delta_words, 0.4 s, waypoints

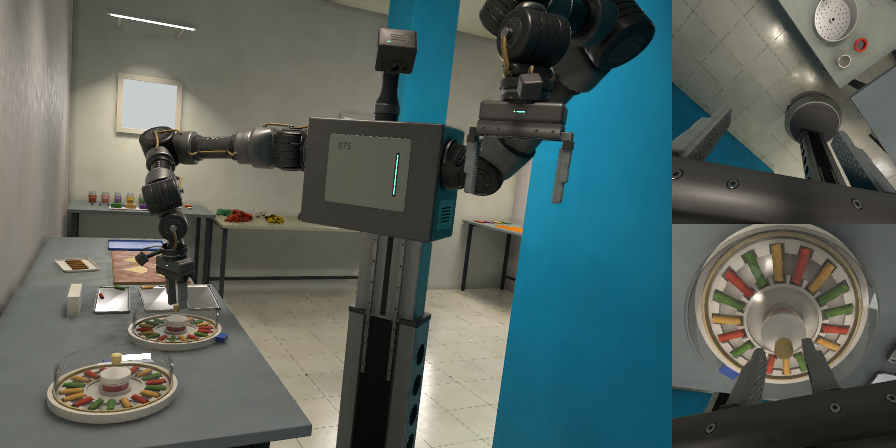R -380 417 1335, 8 99 9, -76 0 65, 39. L 254 23 743, 0 100 0, -87 0 49, 110. Base. Camera 509, 1 13 99, 100 -9 0

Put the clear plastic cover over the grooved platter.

R left 4 up 57 near 3 tipnear 2 tipleft 2 open 33 L right 0 B500500500
